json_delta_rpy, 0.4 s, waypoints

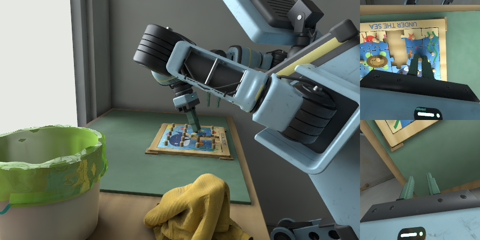R 559 -237 100, 0 -1 -100, 94 33 0, 33. L 457 66 78, -40 -8 -91, -22 97 1, 11. Base. Camera -9 836 348, 55 -79 -26, -81 -58 4

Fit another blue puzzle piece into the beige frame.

{"right": {"position": {"x": 0.0, "y": 0.1, "z": 0.2}}, "left": {"position": {"x": 22.3, "y": -54.6, "z": -5.9}, "rotation": {"roll": -0.6, "pitch": -0.1, "yaw": 29.2}, "grip": 0.00}, "base": {"forward": 0.1, "left": 0.0, "turn_left": 0.0}}
